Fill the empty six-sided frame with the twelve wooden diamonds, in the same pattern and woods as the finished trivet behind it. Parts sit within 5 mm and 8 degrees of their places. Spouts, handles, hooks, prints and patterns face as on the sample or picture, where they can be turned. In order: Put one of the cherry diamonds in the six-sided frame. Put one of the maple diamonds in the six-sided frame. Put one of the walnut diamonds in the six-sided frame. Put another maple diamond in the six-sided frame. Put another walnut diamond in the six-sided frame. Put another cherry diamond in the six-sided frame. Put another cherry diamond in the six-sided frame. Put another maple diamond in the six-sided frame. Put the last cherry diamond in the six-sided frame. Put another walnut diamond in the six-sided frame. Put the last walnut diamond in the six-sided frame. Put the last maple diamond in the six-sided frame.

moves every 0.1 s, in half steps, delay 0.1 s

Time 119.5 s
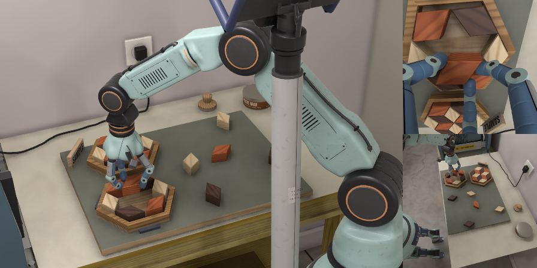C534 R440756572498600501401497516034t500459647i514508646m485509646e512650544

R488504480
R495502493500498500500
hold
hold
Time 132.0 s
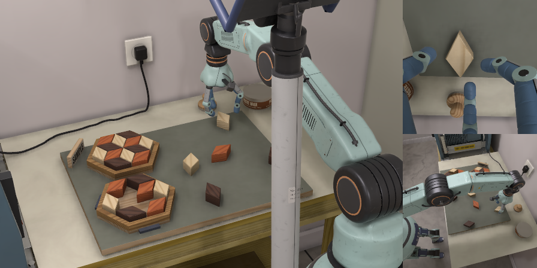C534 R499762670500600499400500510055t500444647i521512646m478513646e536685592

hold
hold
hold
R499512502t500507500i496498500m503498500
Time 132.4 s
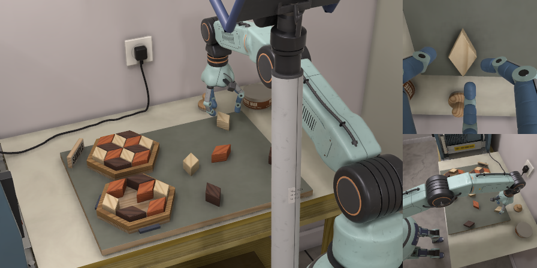C534 R500763670500600500400501510055t500444647i521512646m478513646e536686593

R499524502502500501500t500513500
R499530502t500512500i496498500m503498500
R499526502t500512500i496498500m503498500
R500520500t500512500m503498501
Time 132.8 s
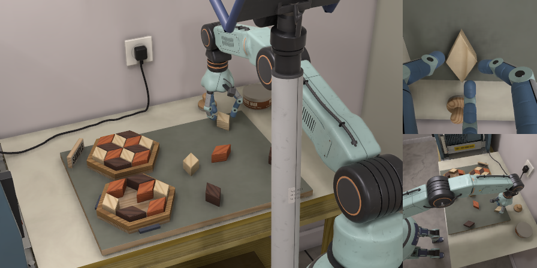C534 R499768671500600500400500510041t500456647i518510646m481511646e536688593

R500512500m503498500
R500508500t500502499i497497498m503497498
Rt500504498i494494496m506495496
hold
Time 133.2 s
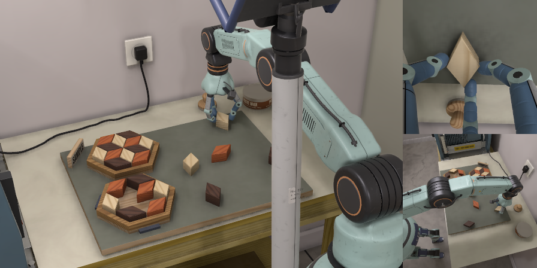C534 R500770671500600500400500510035t500460647i515510646m484510646e536689594

Rt500507499i495495498m505495498
Rm503496499
R500500500
R500496500
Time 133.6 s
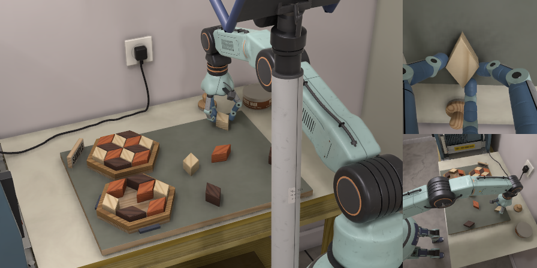C534 R499770671500600500400500510033t500460647i513510645m486510646e536689594

R497486497i497494498m503495498
R488464483
R476444465
R460440444
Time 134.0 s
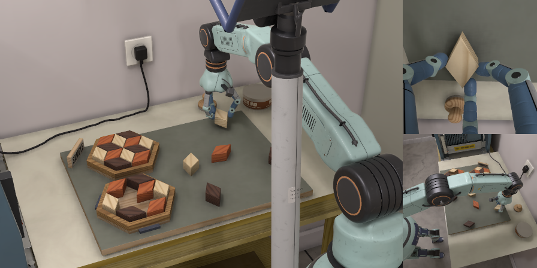C534 R497762667500600501400500510033t500460647i513509646m486509645e535681591

R448450427
R443468421
R443486418
R441496417499500502500i498494498m502496498
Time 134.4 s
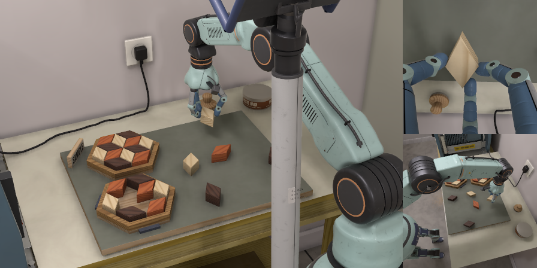C534 R485755650500600501400500510033t500460647i513509646m486509645e531667581

R442498419
R443498418
R442500419i495496497m504497498
R441500417499498502500
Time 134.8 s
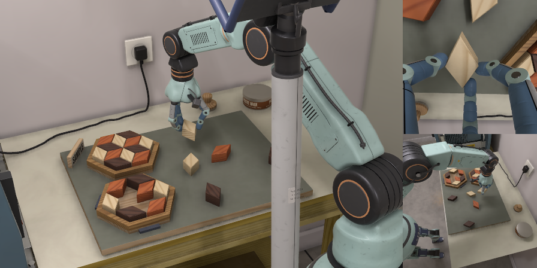C534 R474755634499600501400499510033t500459647i514508646m486509645e527661574

R442500419
R443500421
R442500419
R441500417
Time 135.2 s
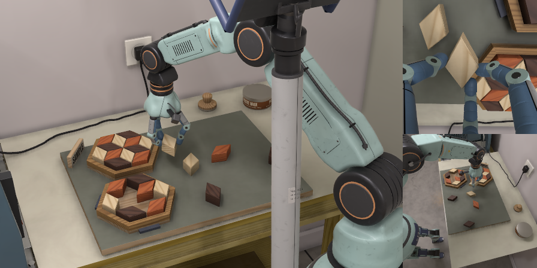C534 R459755614499600500400499509032t500460647i512509645m487509645e520656563

R442500419
R442500419
R443504421499498502500
R448508424i497495498
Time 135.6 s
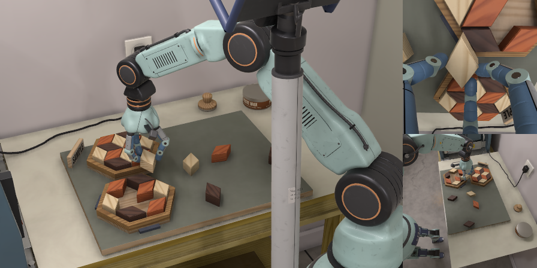C534 R448755598498600500400498509031t500460647i512509645m487509645e516655557

R453510434
R467506455
R483504476
hold
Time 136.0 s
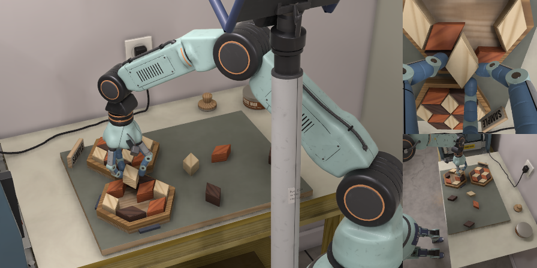C534 R439757586498600500400498508031t500460647i512509645m487509645e510656552

hold
hold
Ri497494498
R500500500
R500502497499500494500
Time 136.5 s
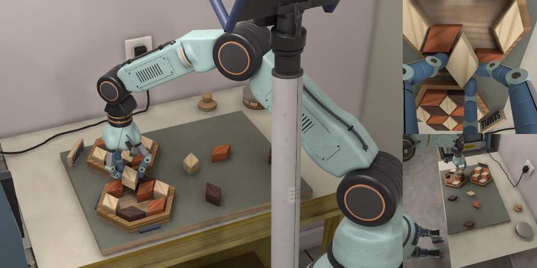C534 R439757586498600500400498508032t500460647i513509645m487509645e510657551

R499506494498500490500i497494498m502496499
R497512495499500492500
R497516497499500494500
R500518500
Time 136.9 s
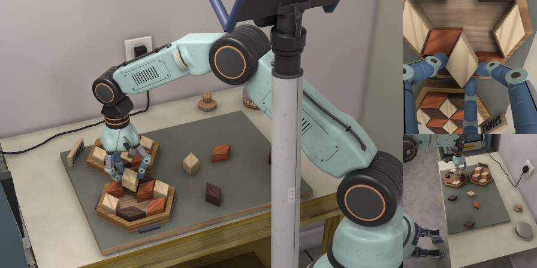C534 R438759585503600499400503508031t500460647i513509645m487509645e508659551

R502518501
R500516500
R500514500
R500508503
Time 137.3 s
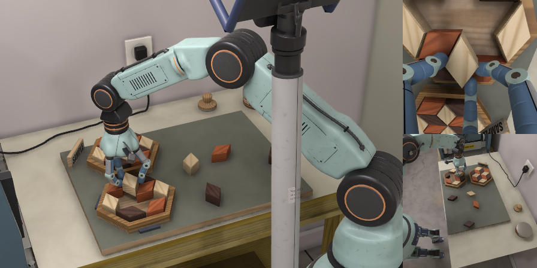C534 R438762585504600499400504508031t500460647i513509645m487509645e506661552

R501502506
R501500506
R501500506
hold
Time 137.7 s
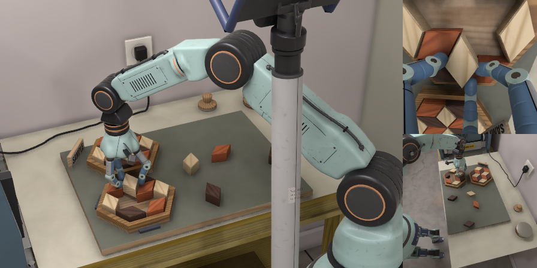C534 R439763586504600499400504508031t500460647i513509645m487509645e506662553

hold
hold
Rt500494501i502501500m498501500
hold
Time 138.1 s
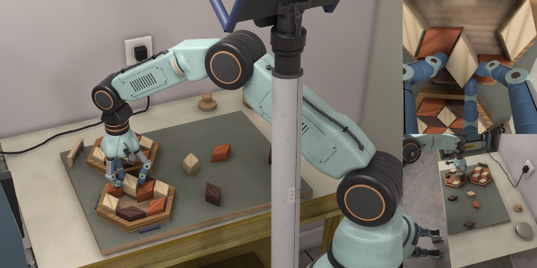C534 R439763586504600499400504508033t500458647i513509645m487509645e506662553

Rt500494501
Rt500494500i502501500m498501500
Ri502500500m498501500
Rt500496499i503501500m497501500
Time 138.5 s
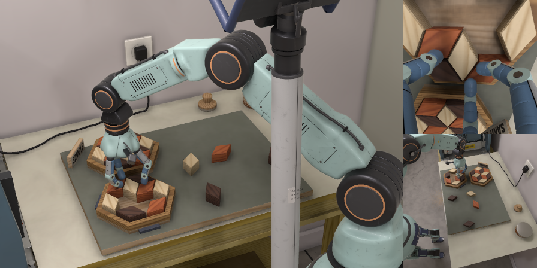C534 R439763586504600499400504508041t500451648i515510645m485510645e506662553

Rt500497499i503501501m496501501
Rt500496499i503501501m496501501
Rt500496499i504501501m496502501
Rm496502502
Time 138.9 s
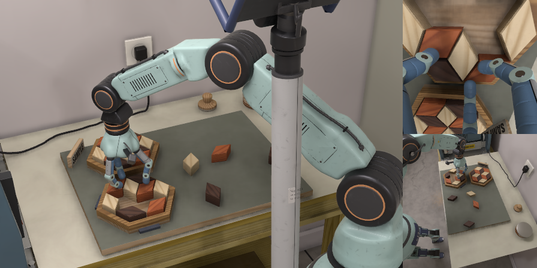C534 R439763586504600499400504508048t500446647i518511646m482511646e506662553

Rt500498500i503501501m496502502
Ri503502500m496502501
R500500500
R503496503m498500500
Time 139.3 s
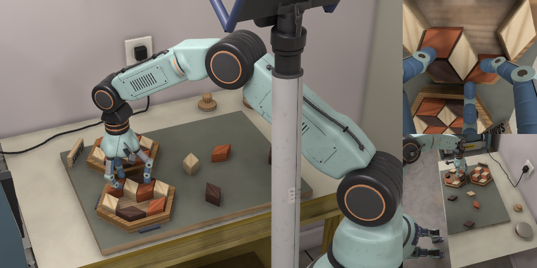C534 R439763586504600499400504508055t500444647i521512646m477513647e506662553

R509488508i501501501m501499500
R529482521499504502500i500500501
R552482537500506503500i499500500
R574488552502508501500
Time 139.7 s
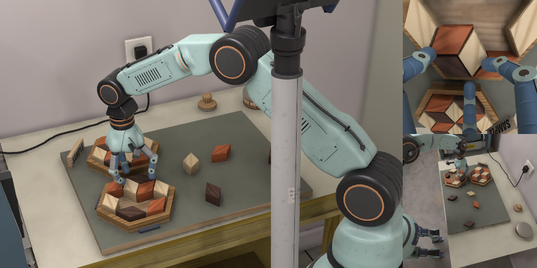C534 R445760591503600499401503511055t500444647i522513647m478512647e511658554

R587496561500510500500
R591498563500510500500
R592500564502510501500
R591500563502508501500
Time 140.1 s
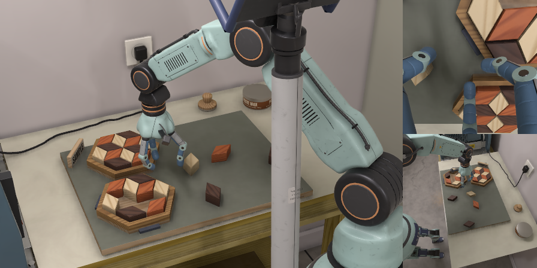C534 R464760604501600499402502518055t500444647i522513647m478512647e522651560

R592500564500508500500
R591502563500510500500
R591506563502510501500
R583512560502508501500
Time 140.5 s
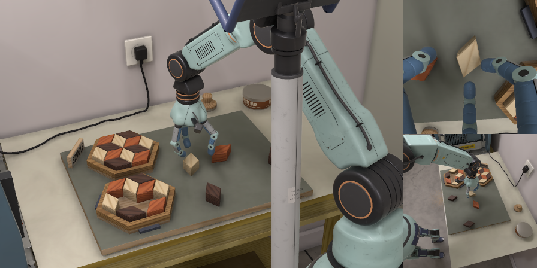C534 R482760616500600499403501524055t500444647i522513647m478512647e530649564

R574516552502508501500
R548514533
R525508517501504498500
R509504508
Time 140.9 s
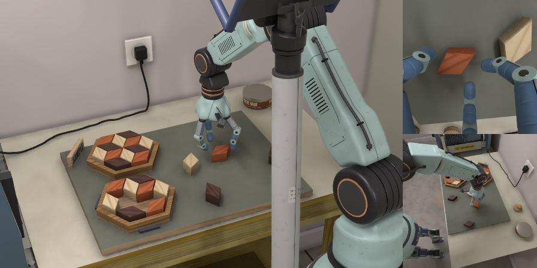C534 R496763626499600500404500529055t500444647i522513647m478512647e537649569

hold
hold
hold
R500510500t500513500i496497500m505497500
R500520500
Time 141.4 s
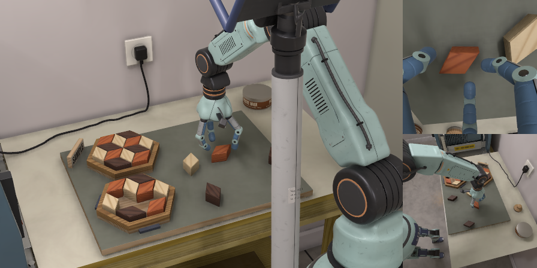C534 R496763627500600500404500529055t500444647i522513647m478512647e537649569

R500528500t500512500i496497500m505497500
R500528500t500512500i496498500m504498500
R502520501t500512500
R500512500t500501499i498499499m503498498
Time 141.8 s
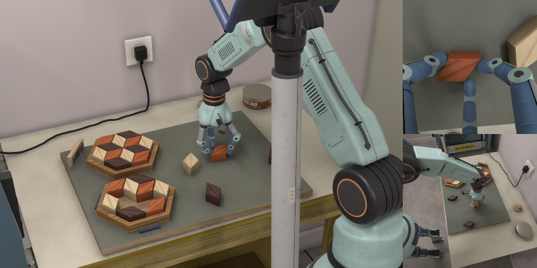C534 R496769627500600500404500529036t500460647i516510647m484510647e536652571

Rt500503498i495495497m506494496
Rt500505498i494494496m507494496
Rm505495498
Ri497496498
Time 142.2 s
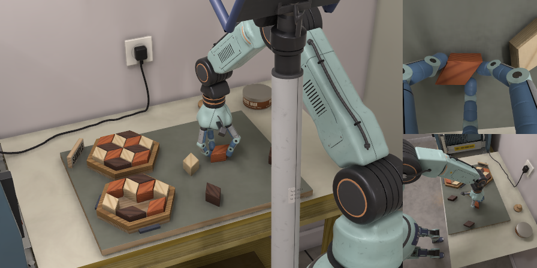C534 R496770627500600500404500529033t500459646i514509645m487509646e535652572

Ri498496499m503495498
hold
R500496500
R498484496i498496499m502494498
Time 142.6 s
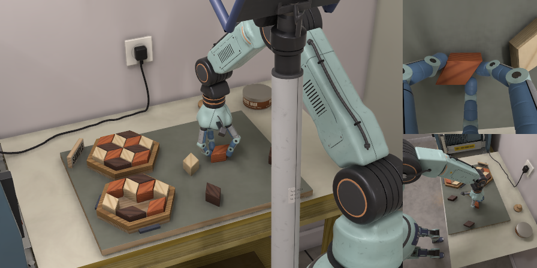C534 R496769627500600500404500529032t500459646i513509645m488509646e535652571

R484464485
R468446469500496500500
R451440450500494500500
R436448436502494501500
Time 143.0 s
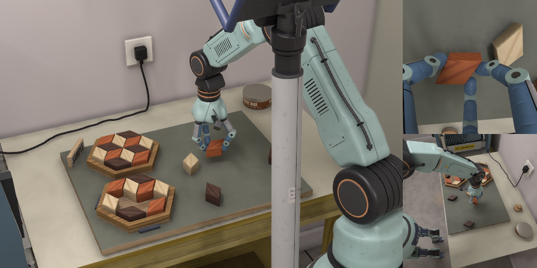C534 R491761622500600500404500527032t500459647i513508645m487508646e536649568

R430470428500494500500i499496499m501494499
R425486427499494502500
R427496428499494502500
R428500426499494502500
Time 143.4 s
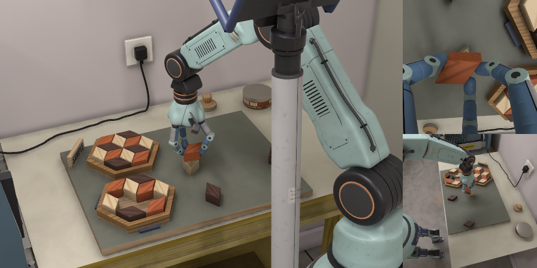C534 R474755604499600501403499523032t500459647i513508645m487508646e530644557

R427502425500492500500
R425500427502492501500i500496499m502495498
R425500427500494503500
R428500426499494502500
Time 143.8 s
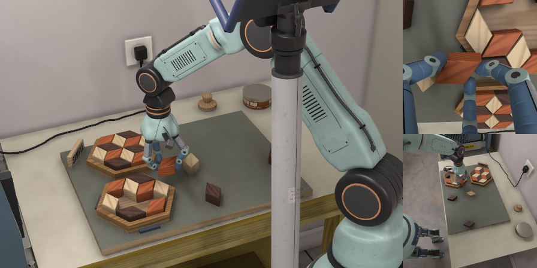C534 R457755588499600501402499518032t500458647i513508645m487508646e522645551

R429502429499494502500i496498498m505497497
R429504429499494502500
R433508433499492502500
R443510441
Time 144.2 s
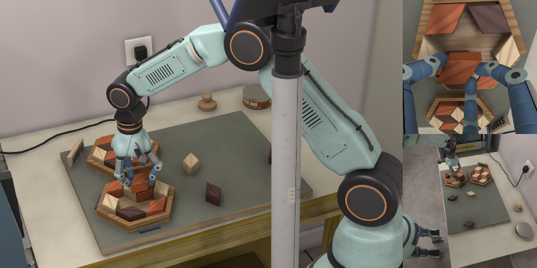C534 R442756572498600501401498512031t500459647i512508645m489509645e513650545

R460508460500496503500t500507499i498497499m502495498
R479504478
R492502494500498500500
hold
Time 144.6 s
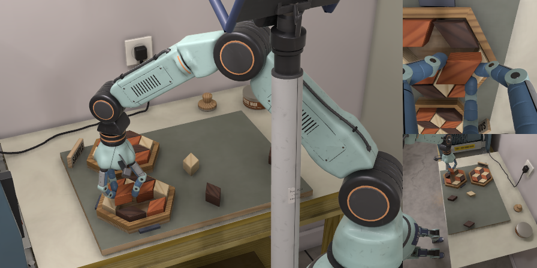C534 R436757566498600501401498510031t500459647i512508645m489509645e509652542

R500500500
hold
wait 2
R500504500498504496500i499496499m502494499
R500506503499506492500
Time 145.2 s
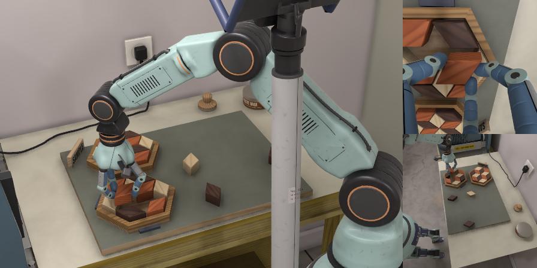C534 R436757566498600501401498510031t500459647i512508645m488509645e509652542

R499512504498504493500
R500516500498502496500
R500518500
R500518500
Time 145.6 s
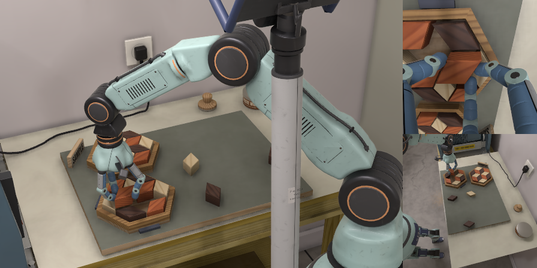C534 R436760567503600499401503513031t500459647i512508645m488508646e507656543

R500518500
R500514500i500497499m501494498
R501508498
R500502497
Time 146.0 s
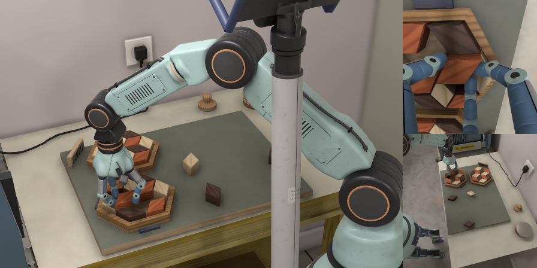C534 R436763567503600499401503513031t500459647i512508645m488508646e506657544

R501500496
R501500496
hold
hold
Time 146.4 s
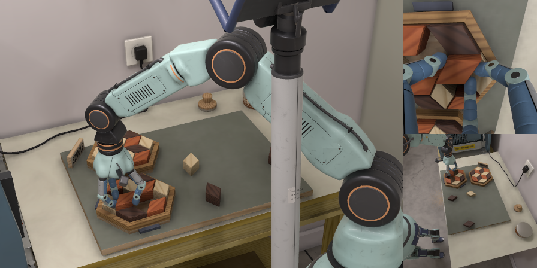C534 R436763566503600499401503513031t500459647i512508645m488508646e506656543

Rt500493501i502501500m498501500
Rt500494501
Rt500494500
Rt500494500i502501500m498501500
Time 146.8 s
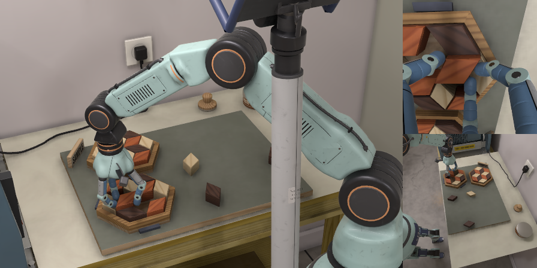C534 R436763566503600499401503513036t500453648i514508645m487508646e506656543

Rt500494500
Rt500495500i502501500m498501500
Rt500496500
Rt500497499i502501500m498501500
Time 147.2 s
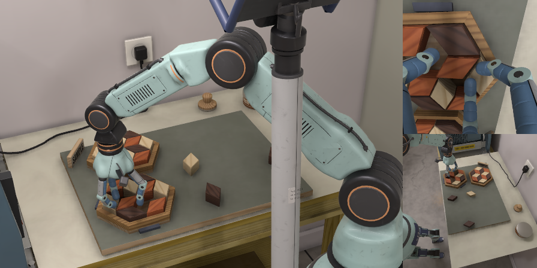C534 R436763566503600499401503513045t500445648i516510645m485510646e506656543

hold
Ri502501500m498501500
Ri503501501m497501500
Ri503502501
R499500502502500501500i503502501m497501501
R501498508501500511500i503501501m497502501
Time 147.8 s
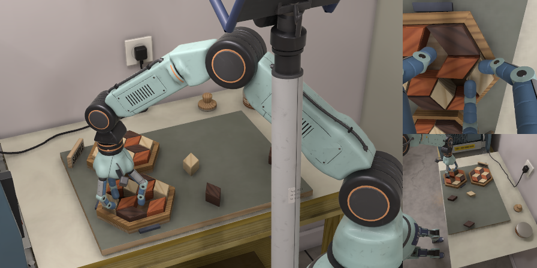C534 R436763566503600500401503513050t500444647i519511646m482511645e506656543

R501494514502500523500i503502501
R504494521504500527500i502501500m497501500
R505500522504500527500m499500500
R503504518502500520500i500499500
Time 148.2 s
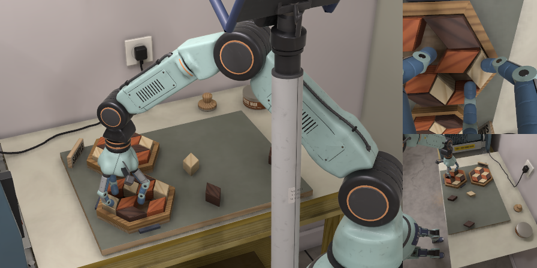C534 R436763569487599502402487513054t500444647i522513646m479512646e512650544

R500504513503500513500
R496506505
R493504497500500503500
R491502495
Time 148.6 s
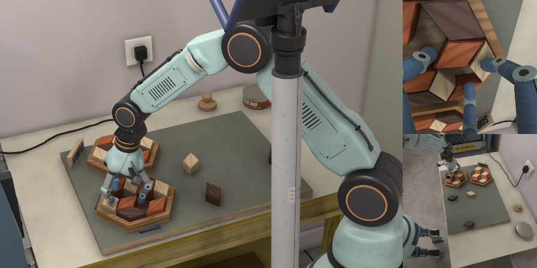C534 R436764572478598503403478513054t500444647i522512646m479512646e514649545

R493500497
R494500498
R494500498
R495500496
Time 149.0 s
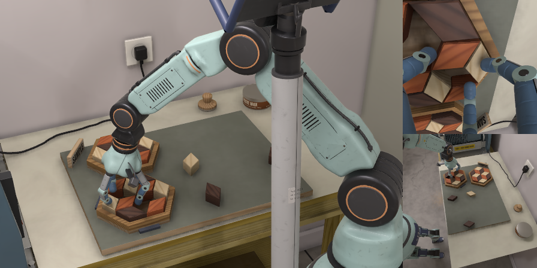C534 R434764571478597503403478513054t500444647i522512646m479512646e513650545

R498500496
R503500497
R507498498t500499500
hold
